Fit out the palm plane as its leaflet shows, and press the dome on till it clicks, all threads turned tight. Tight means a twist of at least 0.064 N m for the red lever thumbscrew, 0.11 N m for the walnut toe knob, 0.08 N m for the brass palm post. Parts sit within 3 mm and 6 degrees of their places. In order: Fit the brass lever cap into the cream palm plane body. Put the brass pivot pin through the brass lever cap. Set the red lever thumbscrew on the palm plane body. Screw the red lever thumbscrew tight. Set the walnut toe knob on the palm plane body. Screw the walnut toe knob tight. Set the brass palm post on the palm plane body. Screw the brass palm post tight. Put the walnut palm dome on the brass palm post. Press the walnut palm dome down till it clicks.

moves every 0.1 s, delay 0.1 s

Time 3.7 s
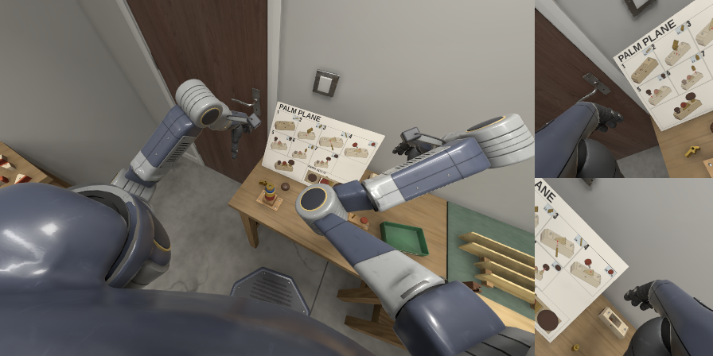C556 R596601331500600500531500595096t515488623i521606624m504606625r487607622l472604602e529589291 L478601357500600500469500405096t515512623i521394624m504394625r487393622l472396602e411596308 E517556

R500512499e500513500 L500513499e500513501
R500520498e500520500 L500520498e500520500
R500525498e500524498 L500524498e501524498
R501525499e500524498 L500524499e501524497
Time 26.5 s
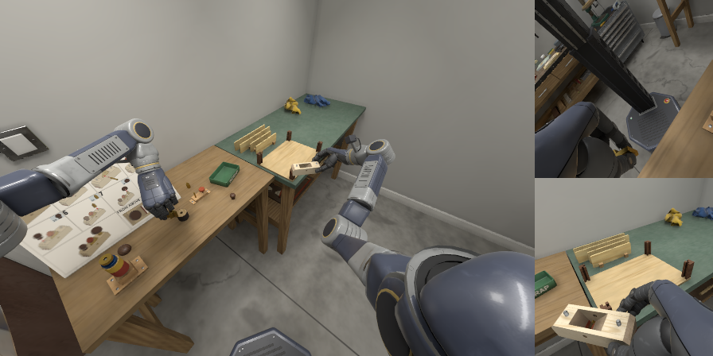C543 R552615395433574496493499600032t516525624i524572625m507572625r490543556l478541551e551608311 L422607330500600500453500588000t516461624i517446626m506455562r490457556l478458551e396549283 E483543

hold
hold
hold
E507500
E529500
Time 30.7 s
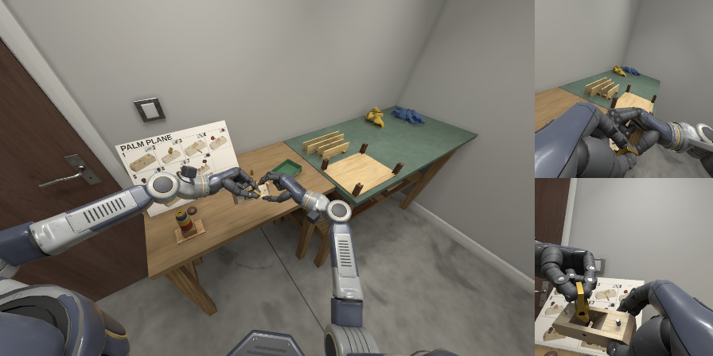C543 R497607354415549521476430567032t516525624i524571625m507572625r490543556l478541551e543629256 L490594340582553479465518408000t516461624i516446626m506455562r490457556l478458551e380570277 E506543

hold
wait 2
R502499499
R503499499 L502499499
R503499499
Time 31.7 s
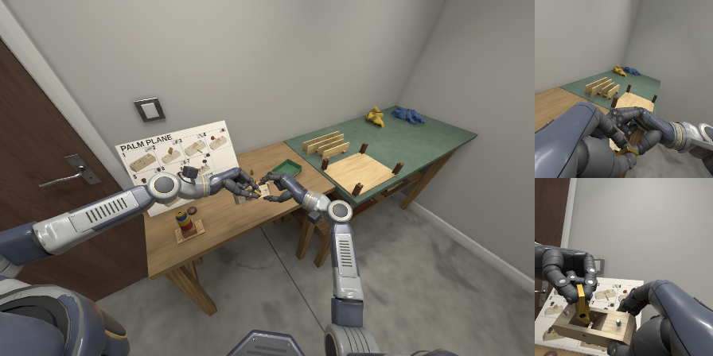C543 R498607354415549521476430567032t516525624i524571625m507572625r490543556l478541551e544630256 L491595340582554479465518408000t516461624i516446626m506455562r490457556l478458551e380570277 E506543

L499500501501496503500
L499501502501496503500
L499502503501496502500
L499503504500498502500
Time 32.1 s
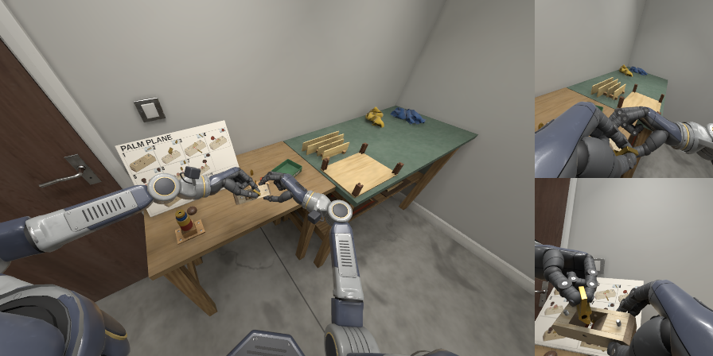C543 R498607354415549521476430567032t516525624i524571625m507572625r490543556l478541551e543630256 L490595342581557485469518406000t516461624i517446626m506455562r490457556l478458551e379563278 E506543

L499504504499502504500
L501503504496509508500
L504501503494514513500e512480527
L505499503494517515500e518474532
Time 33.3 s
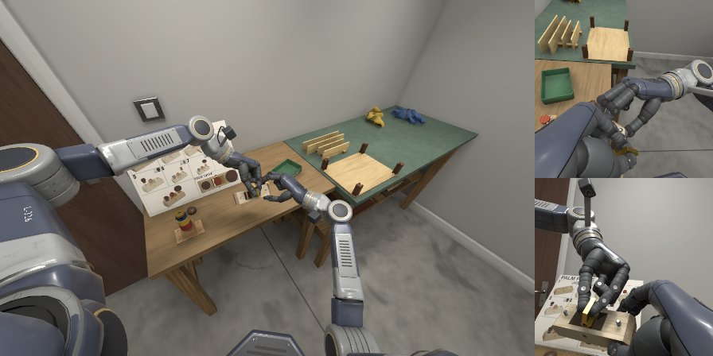C543 R498607353415549521476430567032t516525624i524571625m507572625r490543556l478541551e543629256 L490599345527576441428475435000t516461624i517446626m506455562r490457556l478458551e400547306 E506543

L500502502
hold
L501500499501500501500
hold
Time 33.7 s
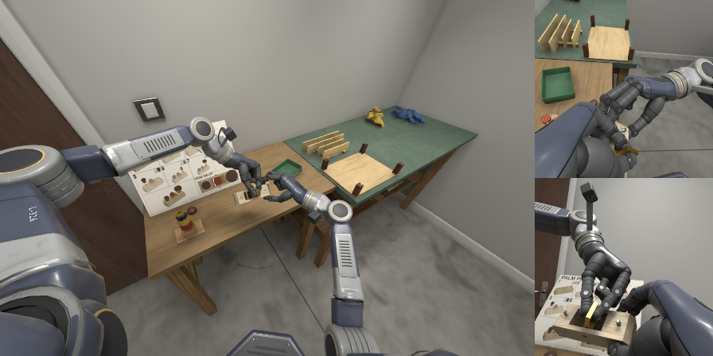C543 R498607353416549521476430567032t516525624i524571625m507572625r490543556l478541551e543630256 L490600346527576441428475435000t516461624i517446626m506455562r490457556l478458551e401548306 E506543

hold
Lt501490496i501509497
Lt500497499i500503499
Lt500501500i500499500
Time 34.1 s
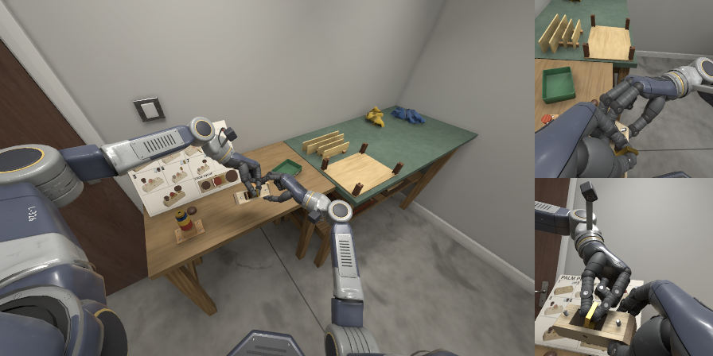C543 R498607353415549521476430567032t516525624i524571625m507572625r490543556l478541551e543630256 L490600346527576441428475435000t516461624i516446626m506455562r490457556l478458551e401548306 E506543

Rt505536485 Lt500502500i500498500
L501498499t500503500i500497500
L501495500t500504500i499496500e503496502
L500491502t500506500i499493500m500501505r500502504l501502502e504493502
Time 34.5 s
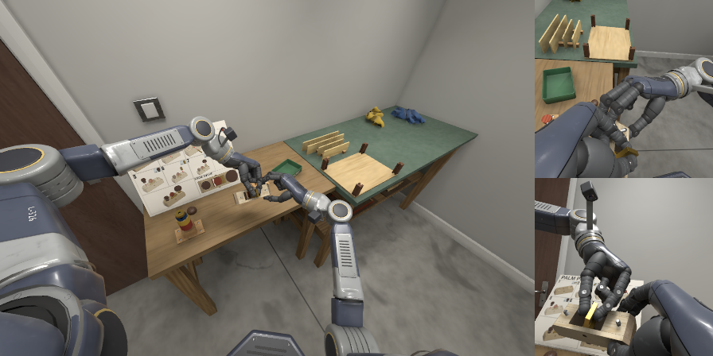C543 R498607353415549521476430567032t516525624i524571625m507572625r490543556l478541551e543630256 L490599347527576441428475435001t516465625i516443626m506455562r490457556l478458551e401547306 E506543

L500488504t499504500i499495500m500501504l501503503
L500489508501499500500m500501508r500502507l500501504
L500493512502498502500m500500505r500500504l500501503
R504498499498502500500 L499504521505496505500r500500502
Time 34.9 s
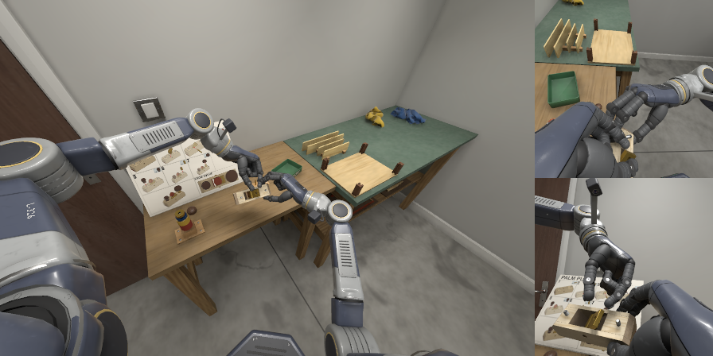C543 R498607354416549521476430568032t516525624i524571625m507572625r490543556l478541551e543630256 L490595352527578444430475433006t515469625i515438626m507456570r490459562l478461556e403545307 E506543

R509497500496504501500 L498515530509493507500t500501500i500499500m500500502r500500502l500500502e512495508
R516497501492509501500 L498525537512490510500i500498500m500500502l500500502
R522496503487514501500 L498530541515489512500m500500502r500500502
R525495503484516501500 L498532542516488512500m500500502r500500502l501500502e521497512
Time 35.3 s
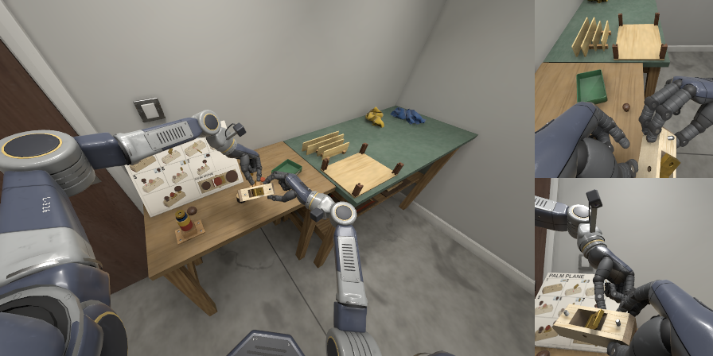C543 R504606355418551526486439578032t516525624i524571625m507572625r490543556l478541551e544630253 L489606368522589460443478421008t515469625i515437626m507456573r490459564l478461557e409543311 E506543

R526495504484518501500 L497532543516488512500e525496513
R526495504483519501500 L497532543516488512500l501500502e529498514
R526494504483519501500 L498532543515488512500l500500501e534502515
R527493504483519501500 L498530540514489511500e537505515
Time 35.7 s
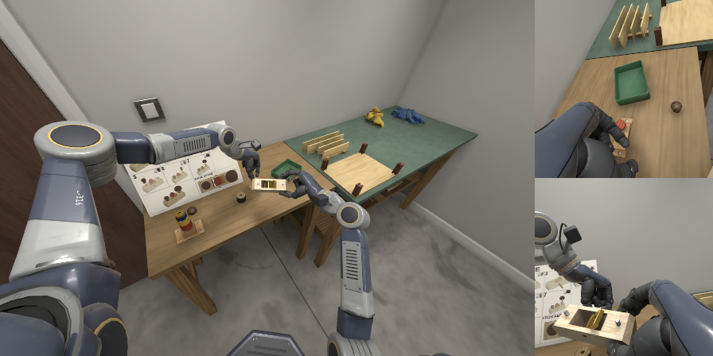C543 R516604357426558534511461591032t516525624i524571625m507572625r490543556l478541551e544630253 L487621388510598484461489409008t515469625i515437626m507456574r490459566l479461559e422543317 E506543

R527494505483519501500 L499527536513490510500e533513513
R527494505483519501500 L499520526510493507500e522517509
R526494504483519502500 L499512515506496504500e515513506
R524494504484518501500 L499505506503498502500e509506503
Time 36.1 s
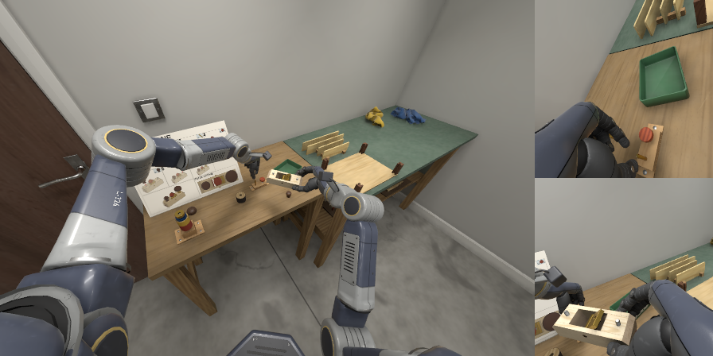C543 R530602360436567538542489590032t517525624i524571625m507572625r490543556l478541551e540627260 L486631401500600498472498404008t515469624i515437626m507456574r490459566l479461559e432548321 E506543

R522495504486515501500 Le504502501
R516496502490511501500
R511497501494507500500
hold
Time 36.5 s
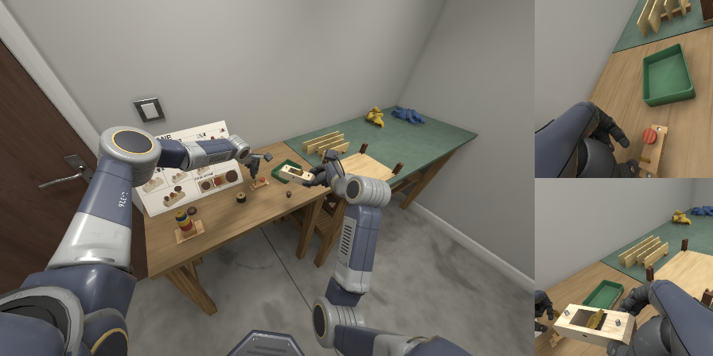C543 R536601361441572538555501584032t517525624i524571625m507572625r490543556l478541551e538624269 L486631402500600499472499404008t515469624i515437626m507456574r490459566l479461559e433548321 E506543

hold
hold
hold
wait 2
R499500499
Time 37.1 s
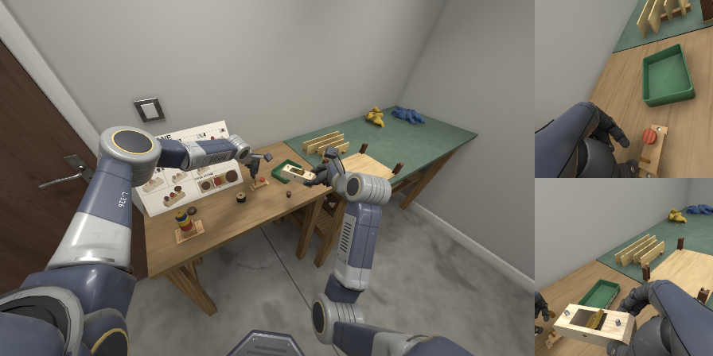C543 R536601361442572538555501583032t517525624i524571625m507572625r490543556l478541551e538623269 L486631402500600499472499404008t515469624i515437626m507456574r490459566l479461559e433548321 E506543

hold
hold
hold
L500503498501500501500t500499500i500502500
L501507498
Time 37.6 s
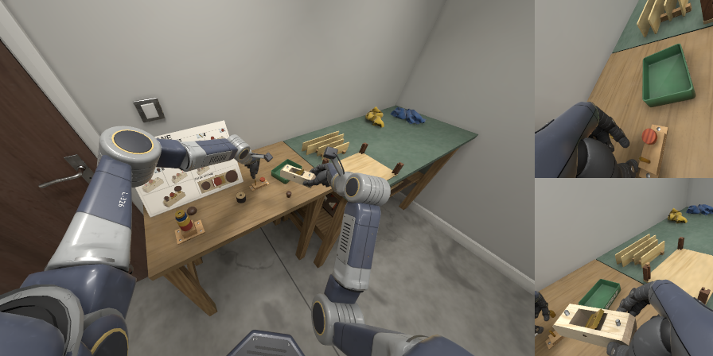C543 R536602361442572538555501583032t517525624i524571625m507572625r490543556l478541551e538623269 L486631402500600499472499404008t515469625i515437626m507456574r490459566l479461559e433548321 E506543

L501512498501500500500e500513501
L500515498e498518501
L500516498501500500500e501517502
L500513499e503514502
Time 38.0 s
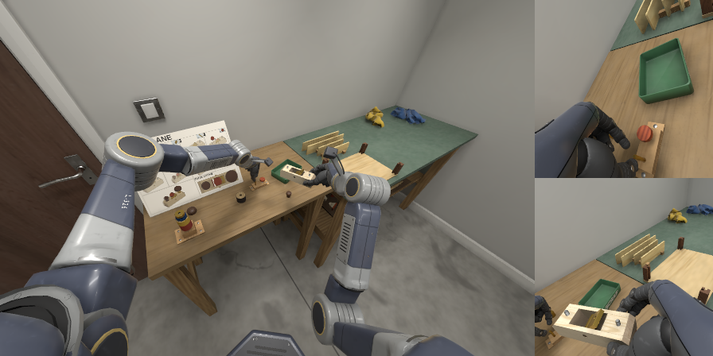C543 R536601361442572538555501583032t517525624i524571625m507572625r490543556l478541551e538623269 L486637401499600500472500404006t515468624i516439626m507456574r490459566l479461559e432553321 E506543

L500509498
L500505498t500496500i501505500
Rt503537484i498482495m499484494 Lt500495500
Lt500495500i501506500
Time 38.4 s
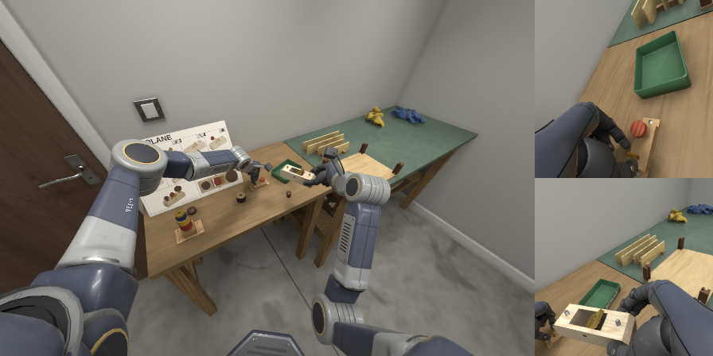C543 R536602361442572538555501583032t517525624i524571625m507572625r490543556l478541551e538623269 L486641401499600501472500404003t515467625i516441626m507456574r490459566l479461559e433555321 E506543

Lt499495500i500506500
Lt499495500i500506500
Lt500499499i500503499
Lt501495498i501507497m500500499r500500499l500500499
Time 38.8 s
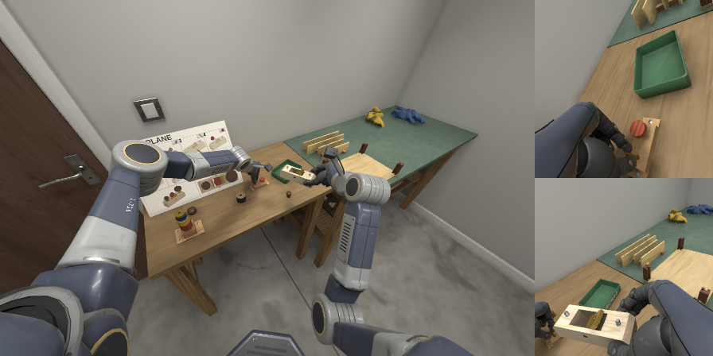C543 R536601361442572538555501583032t516525624i524572625m507572625r490543556l478541551e538623269 L486641401499600501472501404000t514463625i516446626m507456574r490459566l479461559e433555321 E506543

Lt502491497i501507497m500500497r500500497l501500497
Lt502489497i501504498
Lt501493498i500501499m500500497r500500497l501500497
Lt501494498i500500499m500500497r500500497
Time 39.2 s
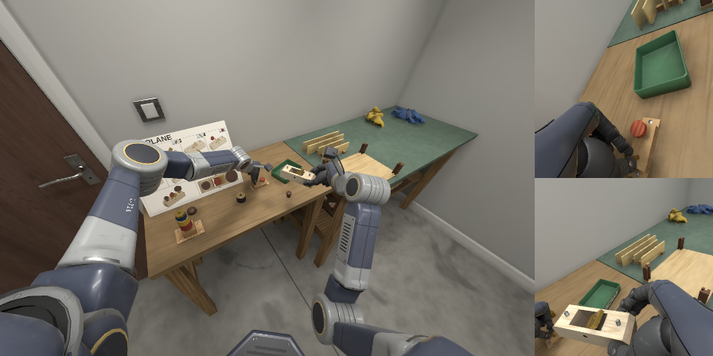C543 R536602361442572538555501583032t516525624i524572625m507572625r490543556l478541551e538623269 L486641401499600501472500404000t515464625i517449625m507456571r490459563l479461557e433555321 E506543

Lm500500497l500499498
Lt501492498r500499498
hold
hold
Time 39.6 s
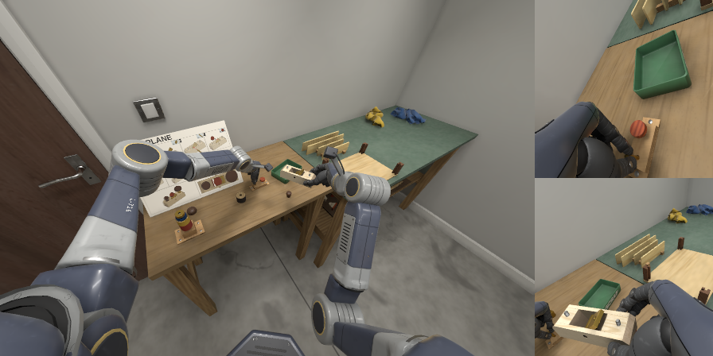C543 R536602361442572538555501583032t516525624i524572625m507572625r490543556l478541551e538623269 L486641401499600501472500404000t515465625i517449625m507456568r490459560l479460555e433555321 E506543

hold
L500499498
hold
hold
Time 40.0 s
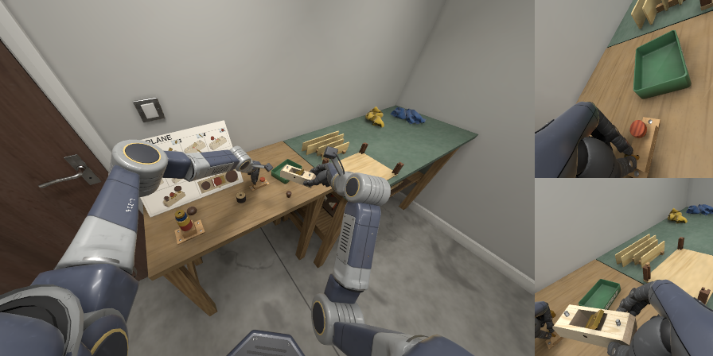C543 R536602361442572538555501583032t516525624i524572625m507572625r490543556l478541551e538623269 L486641401499600501472500404000t515464625i517449625m507456568r490459560l479460554e433555321 E506543

L500496498
L500492497
L502487494503502501500
L505482490506504502500e491489497
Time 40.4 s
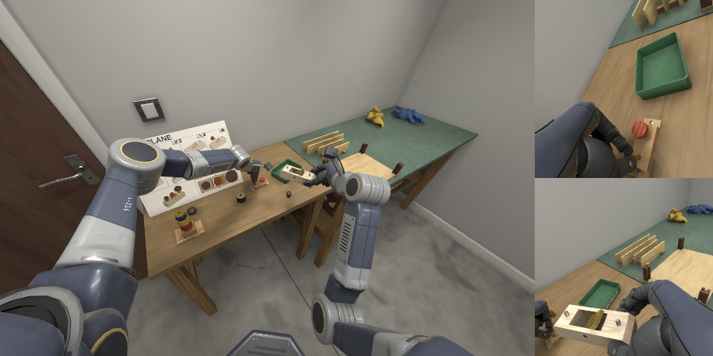C543 R536602361442572538555501583032t516525624i524572625m507572625r490543556l478541551e538623269 L487637400498600504470503405000t515464625i517449625m507456568r490459560l479460554e432552321 E506543

L507481484511507503500e489484496
L510483478515511504500
L511486475516513504500
L511488475516513504500e479506494
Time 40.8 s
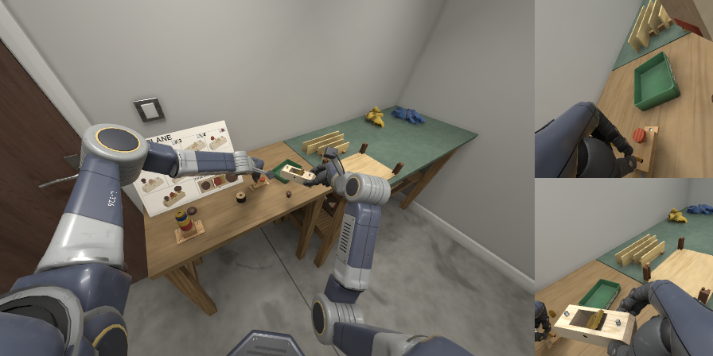C543 R536601361442572538555501583032t516525624i524572625m507572625r490543556l478541551e538623269 L490630393495597523457519412000t515464625i517449625m507456568r490459560l479460554e426545319 E506543

L510490477517513505500t502492497e472525493
L511489476519514505500t502491497i500501499e468539490
Re499500501 L512486473523517506500i500502499m500500499e468542486
L513483469526519507500t502491497i500503498m500500498r499500499l500499499e473539484
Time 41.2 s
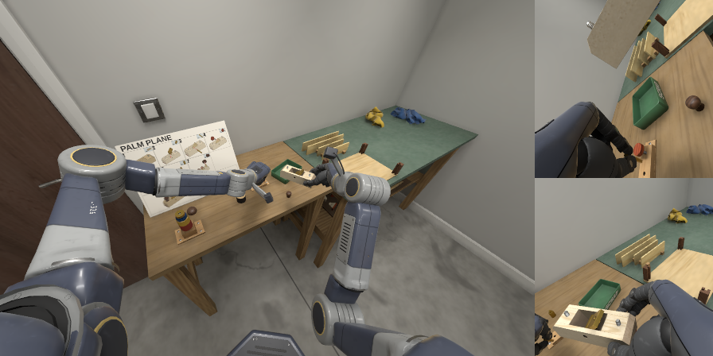C543 R536602361442572538555501583032t516525624i524572625m507572625r490543556l478541551e538623269 L495625383497586552437538433000t515464624i517449626m507456568r490459560l479460554e412558314 E506543

Rt505536485i497481495 L514483467527520507500r499499498e476536482
L515484468528520507500m500499498l500499498e479535481
L514485468528520507500t502488497i501503499r500499498e482532480
L514486469527520507500t500491499i501506498e483531478
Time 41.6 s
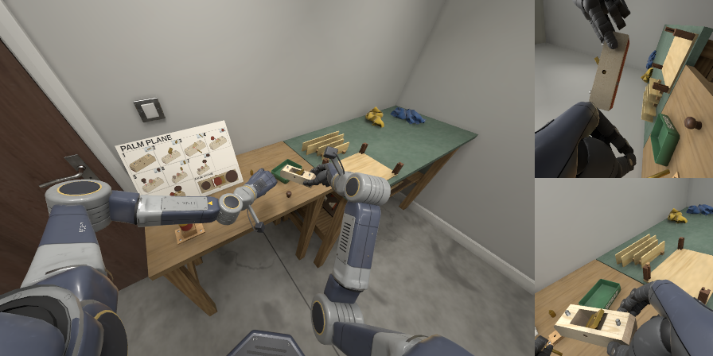C543 R536601362442572538555501583032t517525624i523572625m506572625r490543556l478541551e538623269 L502616370510557581418551475000t516461624i517451625m507455565r490458558l478459553e402572306 E506543

L513486470527520507500t500491498m500500499e484528477
L513486470528520507500t500492499i501505499e487521480
L513485470528520507500t500494499i500501500m500501503r500501502l500501502e491508488
L513486473526520508500t500491498i501506498m500501504r500501504l501501503
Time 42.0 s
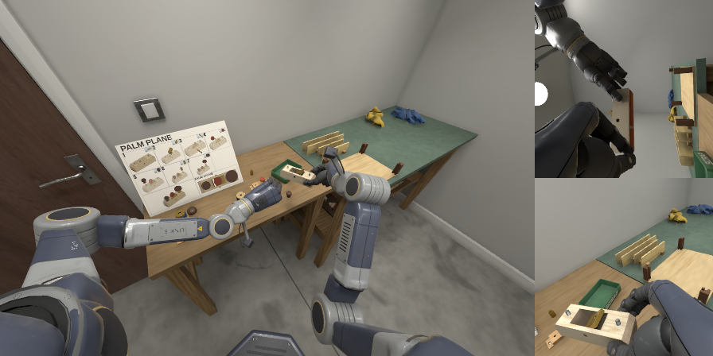C543 R536601362442572538555501583032t517525624i523572625m506572625r490543556l478541551e538623269 L508607358533522592412543521000t515459625i517448626m507456565r490458558l478459553e397580298 E506543

L514488477523518507500t500493498i501507498m500500502r500501502l501501501
L514490484518514505500t500495498i501506498m500500501l500500501
L513493496511508503500t500496498i500505498r500500501
L511495504506504501500t500496499i500503499m500500501l500500501
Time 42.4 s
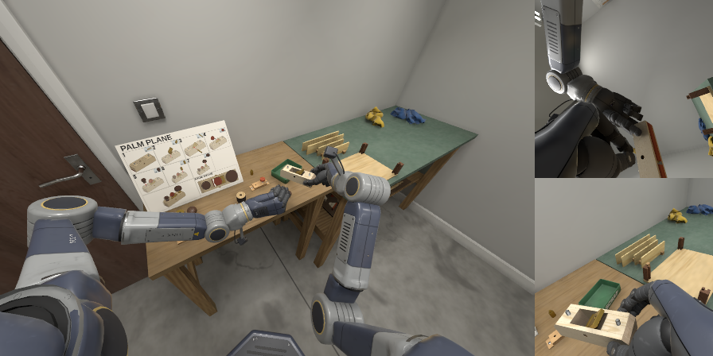C543 R536601362442572538555501583032t517525624i523572625m506572625r490543556l478541551e538623269 L514602351551502586417527548000t515460625i517449625m507456568r490459560l478460555e398573303 E506543

L508497506t500498499i500499500m500500503r500500502l501501502
L504499505m500500504r500501503l501501503
Lm500500504r500501503
Rt503536485m499484495 Lt500496499i501500500l500500502
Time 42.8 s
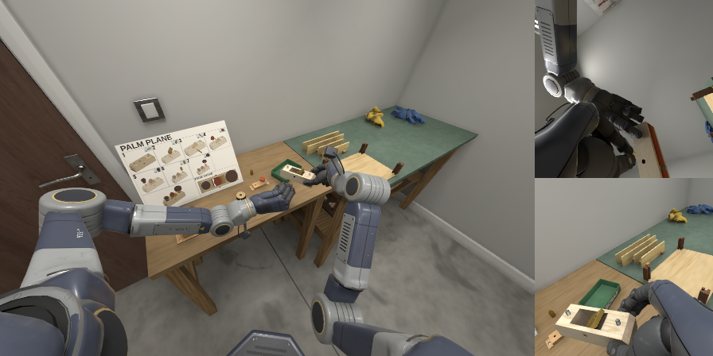C543 R536601362442572538555501583032t517525624i523572625m506572625r490543556l478541551e538623269 L517602353552500585418526550000t515461625i517449625m507456572r490460564l479461558e401572305 E506543

Li500501500r500500501
hold
Lt500494498i500502499
Li501504498m500500498r500500498l500500498
Lm500500497r500500497
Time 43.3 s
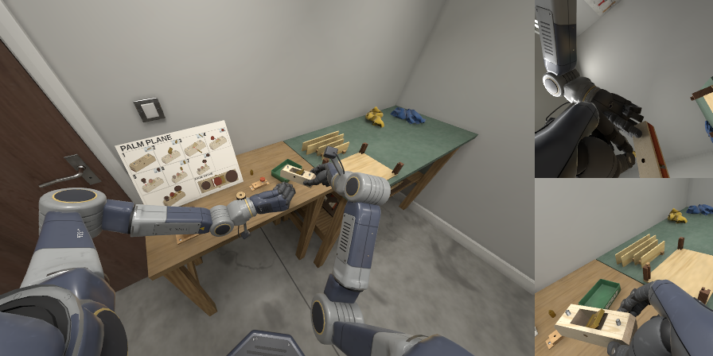C543 R536601362442572538555501583032t516525624i523572625m506572625r490543556l478541551e538623269 L517602353552500586418526550000t515459624i517448626m507456572r490460564l479461558e401572305 E506543

L501500499m500500497l500500498
Lm500500498r500499498l501499498
Lm500500498
Li501504499
hold
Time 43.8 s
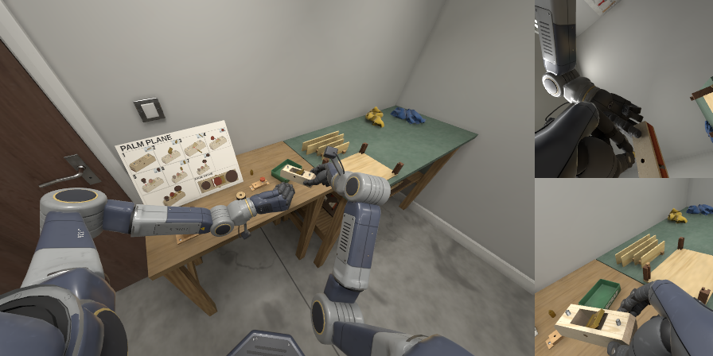C543 R536601362442572538555501583032t516525624i523572625m506572625r490543556l478541551e538623269 L517602353552500586417526550000t515459624i517447626m507456568r490459561l479460555e401572305 E506543

Rt502536485 B501496504
B503489511
B505480520
L504500499500500501500 B507471529
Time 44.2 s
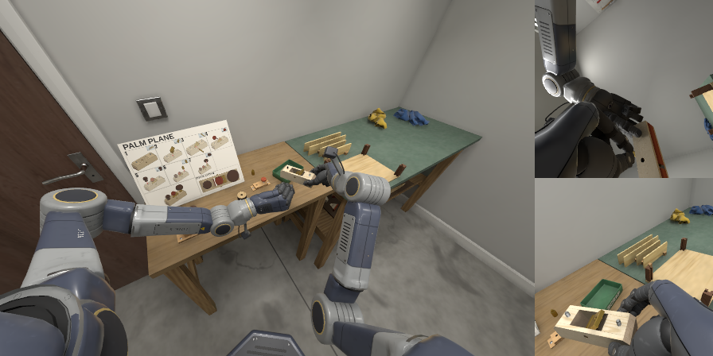C543 R536601362442572538555501583032t515526624i523572625m506573625r490543556l478541551e539623270 L517602353552500586418526550000t515458624i518447626m507456568r490459561l479460555e403572305 E506543

B510462538
B512455545
L501499499 B514449551
B516444557
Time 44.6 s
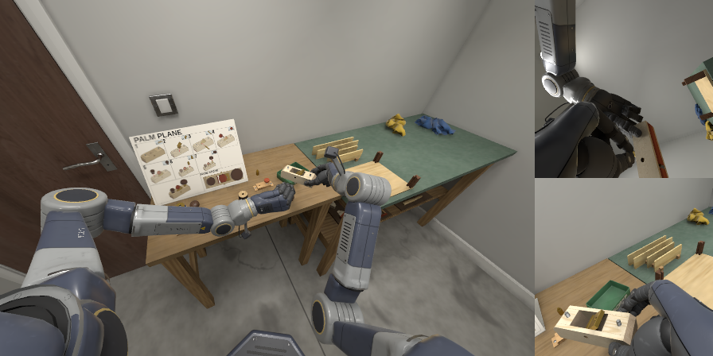C543 R536601362442572538555501583032t515526624i523572625m506573625r490543556l478541551e538623270 L517602353552500585417526550000t515458624i518447626m507456568r490459561l479460555e401572306 E506543

Lt500497499 B517439561
B518437564
B519436566
B519435566
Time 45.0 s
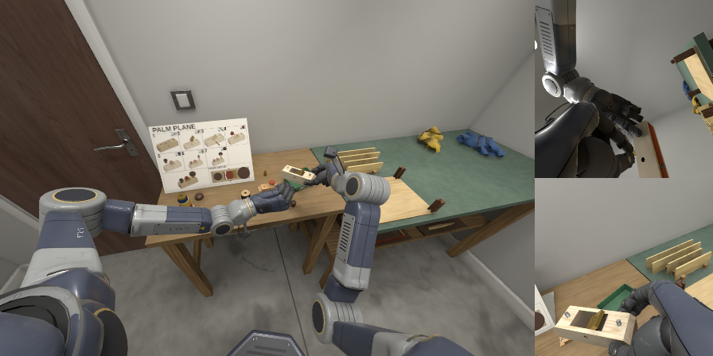C543 R536601362442572538555501583032t515526624i523572625m506573625r490543556l478541551e537623270 L517602353552500585417526550000t515459624i518447626m507456568r490459561l479460555e401572306 E506543

L500500500 B518436564
B517439562
B517442559
B515447554
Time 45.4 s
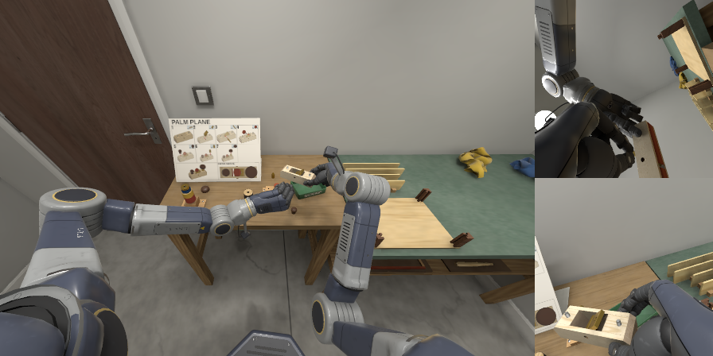C543 R536601362442572538555501583032t515526624i523572625m506573625r490543556l478541551e537623270 L517602353552500586417526550000t515459624i518447626m507456568r490459561l479460555e400572305 E506543

Li500504499 B513453547
B510460540
R498498498 B508468533
Lt500497498 B506477524
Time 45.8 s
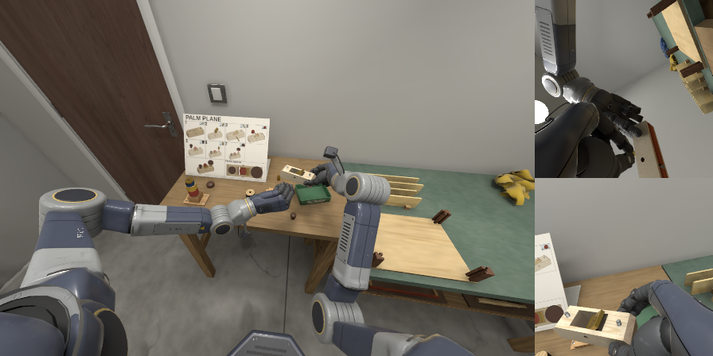C543 R536601362441572538555501583032t515526624i523572625m506573625r490543556l478541551e536623269 L516602353552500586417526550000t515459624i517447626m507456568r490459561l479460555e400572305 E506543

B504485515
hold
hold
hold
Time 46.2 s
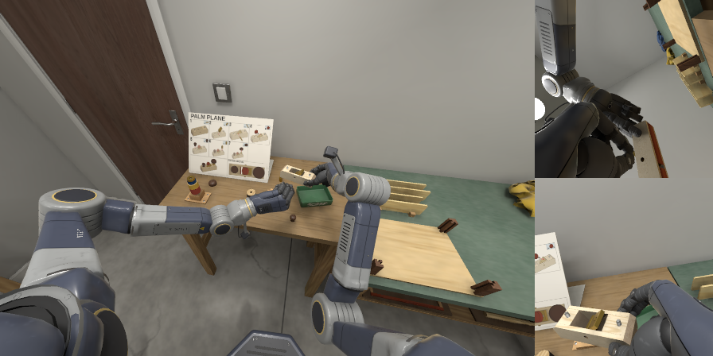C543 R536601361442572538555501583032t515526624i523572625m506573625r490543556l478541551e537623269 L516602353552500586417526550000t515459623i517448626m507456568r490459561l479460555e400572305 E506543

hold
hold
hold
hold
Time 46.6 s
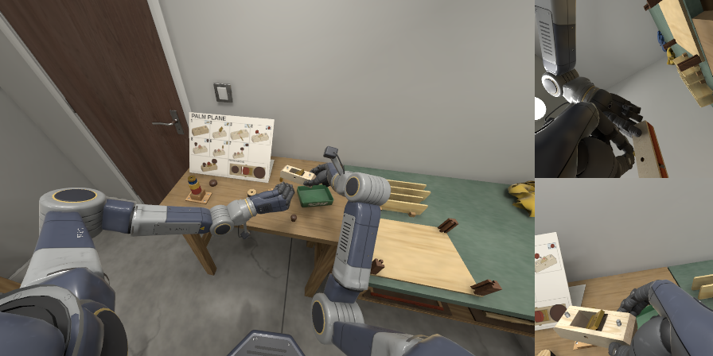C543 R536601362442572538555501583032t515526624i523572625m506573625r490543556l478541551e537623269 L517602353552500586417526550000t515459623i517448626m507456568r490459561l479460555e401572305 E506543

Rt505536485
hold
hold
Li501503499
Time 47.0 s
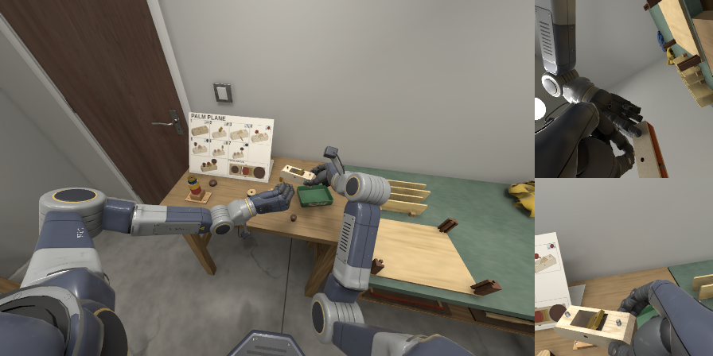C543 R536601362442572538555501583032t515526624i523572625m506573625r490543556l478541551e538623269 L517602353552500586417526550000t515459623i517448626m507456568r490459561l479460555e401572305 E506543

Lt500503501i499494501
Lt500516503i498480503m500500502
Lt498538503i497460501m500501504r500500502l500500501
Lt501544500i499452496m500500505l500500502
Lt501536497m500500502
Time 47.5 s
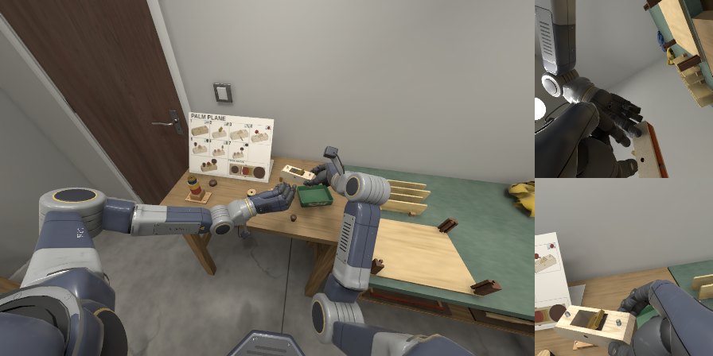C543 R536601362442572538555501583032t515526624i523572625m506573625r490543556l478541551e538623269 L517602353552500586417526550043t514492627i515410628m507457572r490459562l479460556e401572305 E506543

Lt501522495m500500502r500500502l500500502
Lt500510497
Lr500500502l500500502
Ll500501501
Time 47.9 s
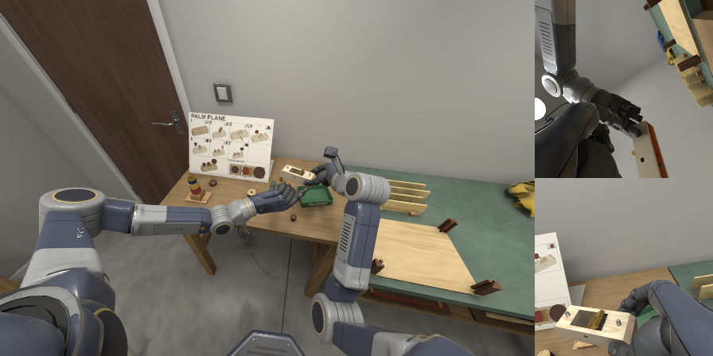C543 R536601362442572538555501583032t515526624i523572625m506573625r490543556l478541551e538623269 L517602353552500586417526550072t515513623i516393623m507457574r490459564l479460558e401572305 E506543

Lr500501501
Li500501500r500501501l500501501
R501500499 Lt500490502i499511502
R505503499500498500500 L500502499499497498500t500483501i499518499
R511507500500495500500 L499505500498494494500t500483498i499517496
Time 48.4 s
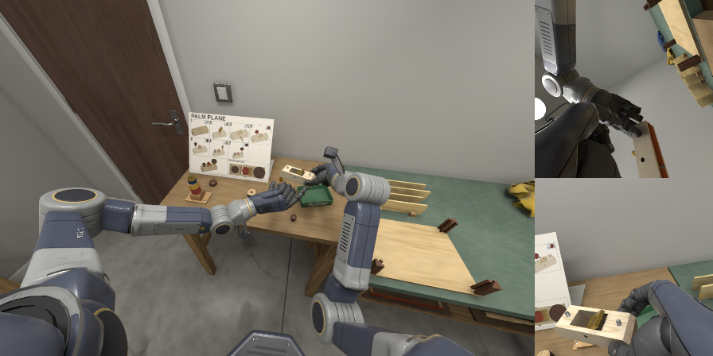C543 R537602362441572537554501584032t515526624i523572625m506573625r490543556l478541551e538623269 L517602353550500586417527548059t515504624i515404625m507457574r490460566l478461560e401574304 E506543

R521513501500491500500 L499509500496488489500t500487493i500514487
R530519502500487500500 L499512501494483484500t501488485i501512485
R535524503501485501500 L499512501492480480500t501490486i502510489
R537525503501484501500 L499512502492477479500t502489490i502510495
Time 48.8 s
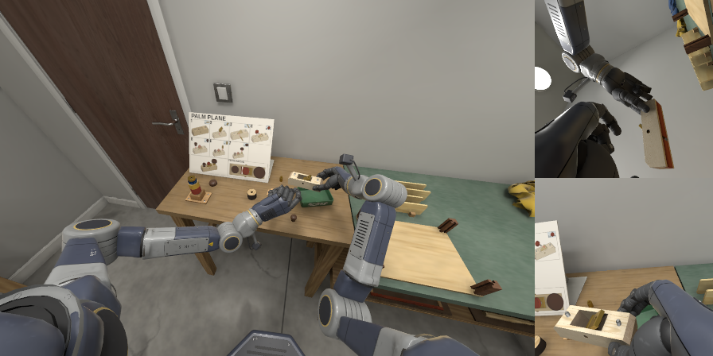C543 R548611363435572526538501593032t515526624i523572625m506573625r490543556l478541551e544623271 L515607355529500596417550525031t516486611i516423609m507457574r490460566l478461560e405597295 E506543

R536524503500484500500 L499512502492476479500t501489496i501509499
R532522502500485500500 L499512502491477479500t501491498i501511499
R523515501501490500500 L498512503491477478500t501490499i501505500
R513508500501494500500 L497512503492477478500i501505500
